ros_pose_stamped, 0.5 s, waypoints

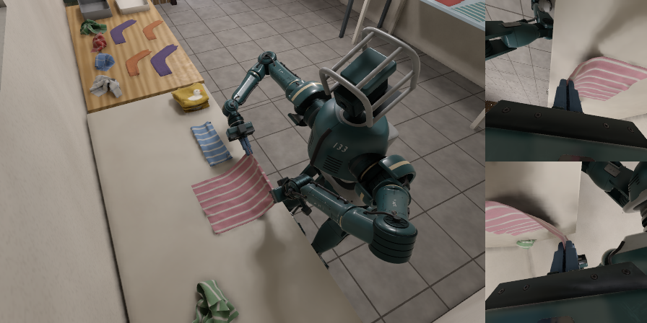R 305 -218 971, 0 88 -47, -100 0 1, 2. L 305 19 977, 0 -48 -88, 100 0 0, 2. Base. Camera 693 488 1879, -29 -57 -77, -90 44 1
right_pose: {position: {x: 0.3051, y: -0.2181, z: 0.9714}, orientation: {x: -0.603, y: 0.610, z: 0.366, w: 0.360}}
right_gripper: {position: 0.0021}
left_pose: {position: {x: 0.3054, y: 0.0190, z: 0.9771}, orientation: {x: 0.684, y: 0.686, z: -0.174, w: 0.176}}
left_gripper: {position: 0.0022}
base: {forward: 0.0000, left: 0.0000, turn_left: 0.000}

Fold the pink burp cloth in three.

right_pose: {position: {x: 0.3082, y: -0.2207, z: 0.9691}, orientation: {x: -0.595, y: 0.623, z: 0.365, w: 0.353}}
right_gripper: {position: 0.0042}
left_pose: {position: {x: 0.3088, y: 0.0197, z: 0.9729}, orientation: {x: 0.683, y: 0.690, z: -0.178, w: 0.163}}
left_gripper: {position: 0.0001}
